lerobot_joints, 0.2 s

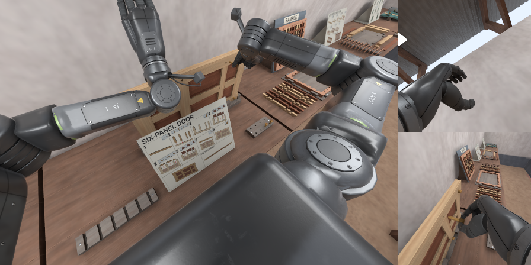R joints 82 86 -73 116 46 -90 127, 440 -522 360, 54 1 -84, 1 -100 0, 4, tips 15 32 124, 16 58 125, 7 45 62, -10 43 56, -22 42 51. L joints 89 -4 -92 96 -38 -88 89, 493 -178 560, 98 -18 1, 2 7 -100, 60, tips 15 -9 124, 21 -84 126, 4 -84 126, -12 -84 122, -27 -87 109. Torso joints 389. Base. Head -35 55. Camera 50 -43 672, 47 -33 -82, -57 -82 0
{"right_j1.pos": 82.2, "right_j2.pos": 86.4, "right_j3.pos": -73.3, "right_j4.pos": 115.8, "right_j5.pos": 46.1, "right_j6.pos": -90.4, "right_j7.pos": 126.5, "right_grip.pos": 4, "right_thumb_x.pos": 15.3, "right_thumb_y.pos": 32.4, "right_thumb_z.pos": 123.8, "right_index_x.pos": 16.4, "right_index_y.pos": 57.5, "right_index_z.pos": 125.4, "right_middle_x.pos": 6.7, "right_middle_y.pos": 45.1, "right_middle_z.pos": 62.5, "right_ring_x.pos": -10.4, "right_ring_y.pos": 43.3, "right_ring_z.pos": 55.6, "right_little_x.pos": -22.1, "right_little_y.pos": 42.0, "right_little_z.pos": 50.5, "left_j1.pos": 89.4, "left_j2.pos": -3.8, "left_j3.pos": -92.2, "left_j4.pos": 95.5, "left_j5.pos": -38.3, "left_j6.pos": -88.1, "left_j7.pos": 88.9, "left_grip.pos": 63, "left_thumb_x.pos": 15.3, "left_thumb_y.pos": -8.8, "left_thumb_z.pos": 124.3, "left_index_x.pos": 21.3, "left_index_y.pos": -83.8, "left_index_z.pos": 125.6, "left_middle_x.pos": 3.9, "left_middle_y.pos": -84.1, "left_middle_z.pos": 125.6, "left_ring_x.pos": -12.2, "left_ring_y.pos": -84.4, "left_ring_z.pos": 121.6, "left_little_x.pos": -27.2, "left_little_y.pos": -86.8, "left_little_z.pos": 109.4, "t1.pos": 389.1, "forward.pos": 0.0, "left.pos": 0.0, "turn_left.pos": 0.0, "pan.pos": -34.9, "tilt.pos": 54.9}

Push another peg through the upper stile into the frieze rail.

{"right_j1.pos": 80.7, "right_j2.pos": 85.2, "right_j3.pos": -74.2, "right_j4.pos": 114.6, "right_j5.pos": 44.4, "right_j6.pos": -88.4, "right_j7.pos": 128.5, "right_grip.pos": 0, "right_thumb_x.pos": 16.1, "right_thumb_y.pos": 40.8, "right_thumb_z.pos": 121.4, "right_index_x.pos": 17.8, "right_index_y.pos": 48.7, "right_index_z.pos": 122.5, "right_middle_x.pos": 6.7, "right_middle_y.pos": 45.1, "right_middle_z.pos": 62.4, "right_ring_x.pos": -10.7, "right_ring_y.pos": 43.6, "right_ring_z.pos": 55.4, "right_little_x.pos": -21.7, "right_little_y.pos": 42.0, "right_little_z.pos": 50.4, "left_j1.pos": 89.4, "left_j2.pos": -3.8, "left_j3.pos": -92.2, "left_j4.pos": 95.6, "left_j5.pos": -38.3, "left_j6.pos": -88.2, "left_j7.pos": 88.9, "left_grip.pos": 63, "left_thumb_x.pos": 14.7, "left_thumb_y.pos": -8.2, "left_thumb_z.pos": 124.3, "left_index_x.pos": 21.3, "left_index_y.pos": -84.0, "left_index_z.pos": 125.6, "left_middle_x.pos": 3.9, "left_middle_y.pos": -84.3, "left_middle_z.pos": 125.6, "left_ring_x.pos": -12.1, "left_ring_y.pos": -84.4, "left_ring_z.pos": 121.6, "left_little_x.pos": -27.0, "left_little_y.pos": -86.4, "left_little_z.pos": 109.2, "t1.pos": 389.1, "forward.pos": 0.0, "left.pos": 0.0, "turn_left.pos": 0.0, "pan.pos": -34.9, "tilt.pos": 54.9}
